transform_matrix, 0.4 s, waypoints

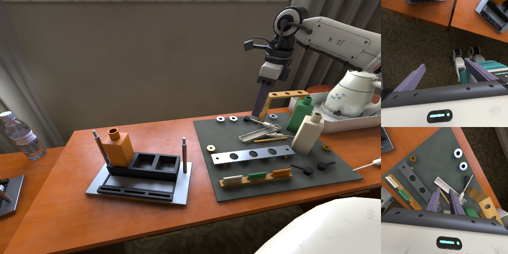R 415 -511 134, 7 1 -100, 39 -92 1, 28. L 280 301 366, 0 0 -100, 0 -100 0, 128. Base. Head -34 37. Camera 142 -48 432, 66 -44 -61, -56 -83 0
right matrix: 0.917 0.393 0.068 0.415 0.393 -0.919 0.013 -0.511 0.068 0.015 -0.998 0.134; gripper: 0.028
left matrix: 1.000 0.002 0.002 0.280 0.002 -1.000 -0.004 0.301 0.002 0.004 -1.000 0.366; gripper: 0.128
base: 0.000 0.000 0.000
head: -0.593 0.652

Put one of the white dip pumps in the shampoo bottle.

right matrix: 0.996 0.058 0.073 0.382 0.058 -0.998 0.001 -0.609 0.073 0.003 -0.997 0.104
left matrix: 1.000 0.002 0.002 0.280 0.002 -1.000 -0.002 0.301 0.002 0.002 -1.000 0.366
head: -0.592 0.652
